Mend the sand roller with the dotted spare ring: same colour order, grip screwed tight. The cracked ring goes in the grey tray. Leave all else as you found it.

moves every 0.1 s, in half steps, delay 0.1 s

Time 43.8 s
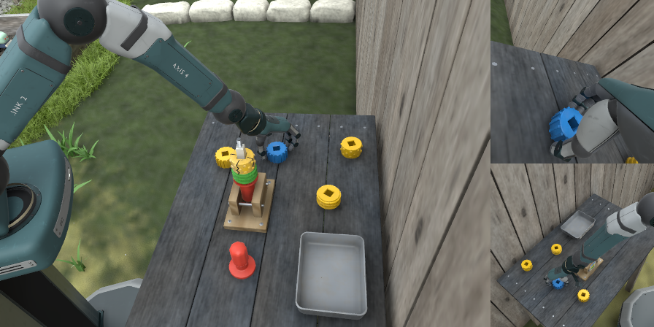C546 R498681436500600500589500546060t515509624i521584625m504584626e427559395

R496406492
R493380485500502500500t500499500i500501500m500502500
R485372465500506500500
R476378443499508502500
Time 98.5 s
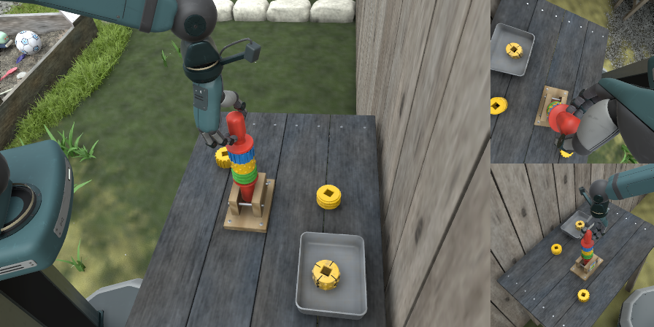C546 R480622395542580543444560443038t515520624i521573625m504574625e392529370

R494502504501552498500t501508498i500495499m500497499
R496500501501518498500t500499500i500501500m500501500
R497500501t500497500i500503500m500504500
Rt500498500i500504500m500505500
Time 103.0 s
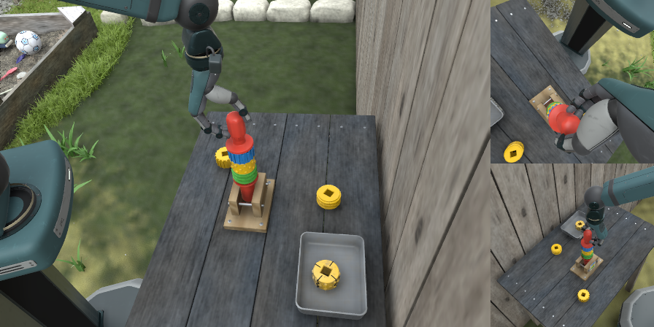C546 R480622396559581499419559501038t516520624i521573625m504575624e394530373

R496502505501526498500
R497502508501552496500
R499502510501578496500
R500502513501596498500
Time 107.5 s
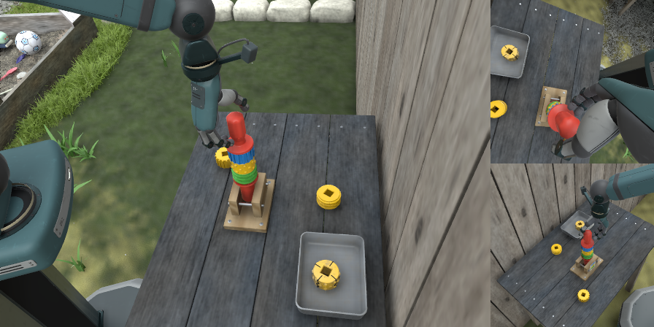C546 R480619395541580545446560441068t515505624i521589626m504589625e391529370

R498410499
R483406494501494498500t500491500i500508500m500508500
R458420486503484492500t500487499i500513499m500513500
R430440476502474488500
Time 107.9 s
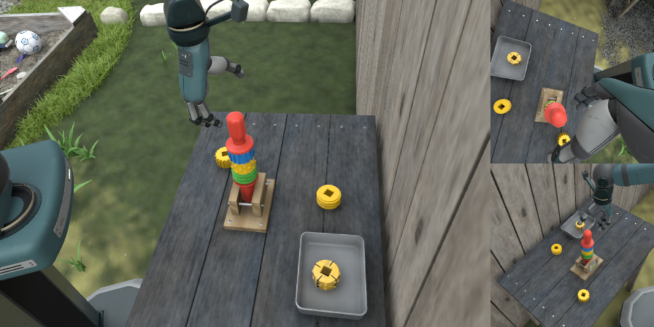C546 R476601394540578547451562439091t515494624i521600625m504600625e381526368

R407458470501464484500
R411474471501466485500
R431484478500474489500
R462492489500486494500
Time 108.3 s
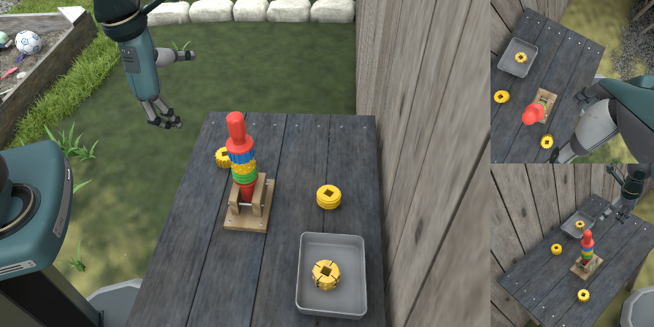C546 R459595389537574556471566431096t515488623i521606624m504606625e361525363

R485498495
R498500499499498502500
hold
hold
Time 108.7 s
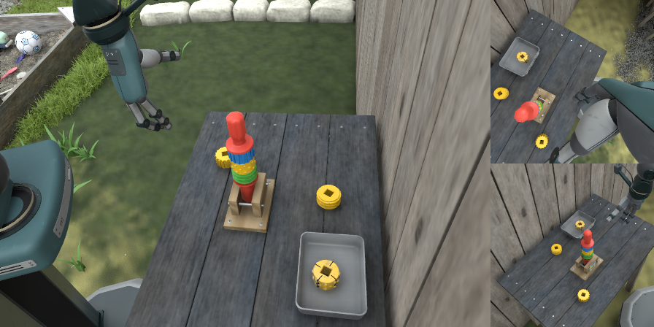C546 R456594388536574557476566429096t515488623i521606624m504606625e355526361

hold
hold
hold
hold
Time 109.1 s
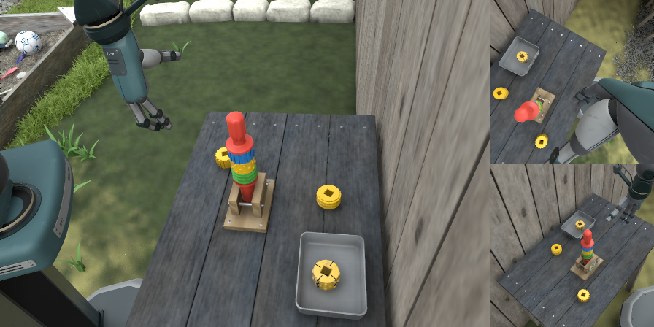C546 R456594388535574557476566429096t515488623i521606624m504606625e355526361

hold
hold
hold
hold
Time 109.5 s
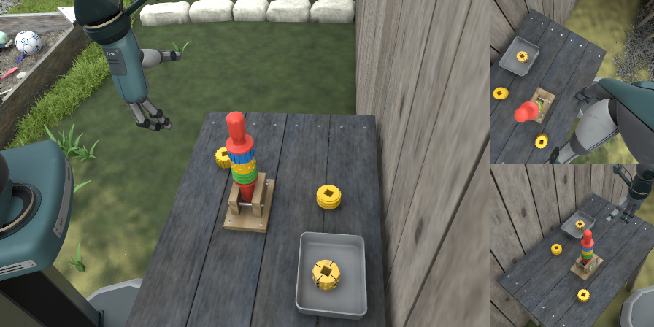C546 R456594388536574557476566429096t515488623i521606624m504606625e355526361

done
